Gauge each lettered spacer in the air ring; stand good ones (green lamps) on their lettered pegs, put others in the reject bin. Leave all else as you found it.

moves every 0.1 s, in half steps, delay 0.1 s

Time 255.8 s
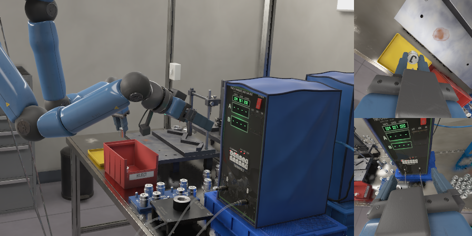C514 R518579555573549548555500417094e405582548 L445641758519595525580500440029e387599680

L551444420500524500500
L552448417500524500500
L551454414500524498500
L551458412500524498500
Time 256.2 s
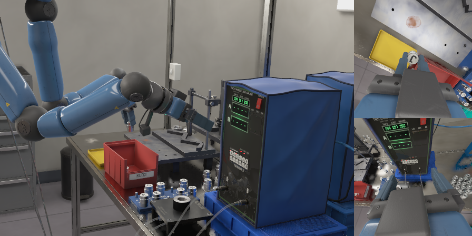C514 R518579555573549548555500417094e405582548 L456630740523595522568500427029e386599676

L552462409498526500500
L552472405498526500500
L551480403500526500500
L549488402500526500500
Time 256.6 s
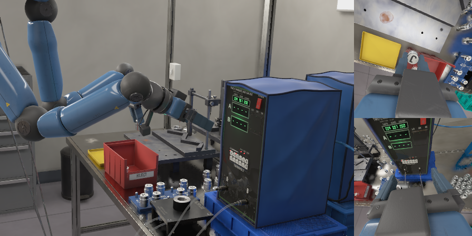C514 R518579555573549548555500417094e405582548 L467624720526595517553501415029e387599673

L548494400498526500500
L546502398498526500500
L544508399498526498500
L544510399498526498500
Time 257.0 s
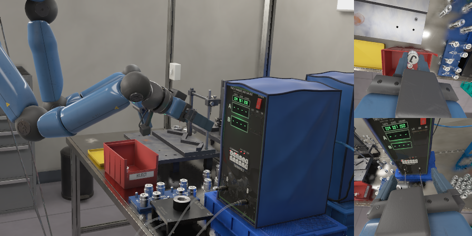C514 R518579555573549548555500417094e405582548 L477624698529595511536500407029e388599671

L544512397500526500500
L542512397500526500500
L540512398498526500500
L540512398498526500500
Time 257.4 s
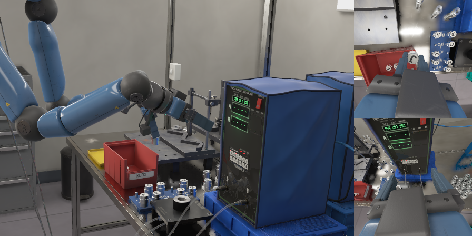C514 R518579555573549548555500417094e405582548 L486627675530595505517500401029e393598669

L539512396500526500500
L537512394500526498500
L535514396498526498500
L535516396498526500500
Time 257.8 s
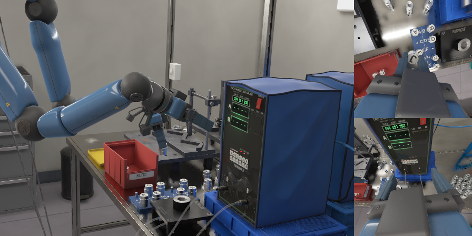C514 R518579555573549548555500417094e405582548 L494631653530595499497500400029e400597665

L535516396500526500500
L533520395500526500500
L532522397498526498500
L532526397498526498500
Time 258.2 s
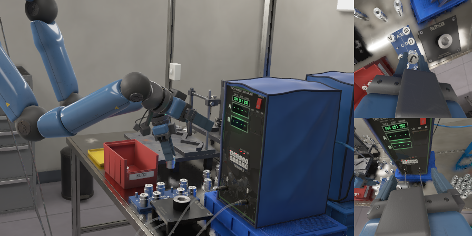C514 R518579555573549548555500417094e405582548 L501635630530595493478500402029e409594658

L530528402500524500500
L526528411500522500500
L522530422500520498500
L519528435498516498500
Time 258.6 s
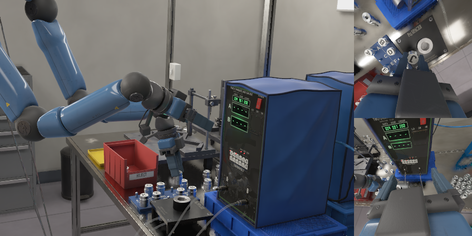C514 R518579555573549548555500417094e405582548 L507643610528595489462500407029e418588650

L514522450498514500500
L511516463500510500500
L507512476500506498500
L503504487500504498500
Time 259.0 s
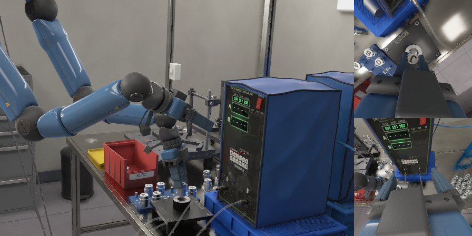C514 R518579555573549548555500417094e405582548 L510647602527595486455500411029e423585646

L499500496
hold
hold
L500498500
L500502500
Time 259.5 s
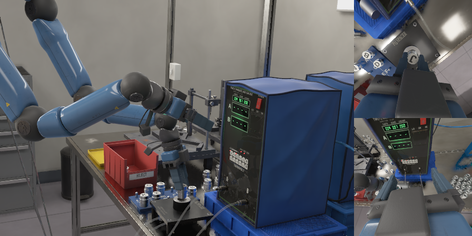C514 R518579555573549548555500417094e405582548 L510647601527595486454500411029e423584646

L500506500
L500508500
L500508500
L498508500
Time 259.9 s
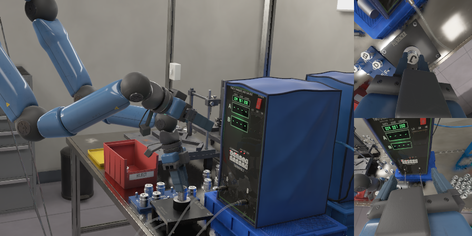C514 R518579555573549548555500417094e405582548 L510649601527595486454500411029e423584645

L500506500
L500510500
L500510500
L500508500
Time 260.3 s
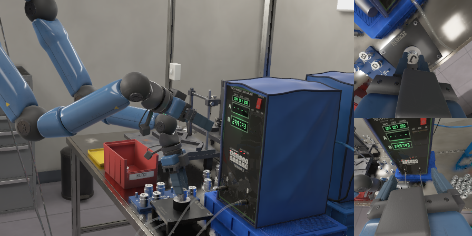C514 R518579555573549548555500417094e405582548 L510652601527595486454500411029e424584645

L500506498
L500506498
L500506498
L500504500
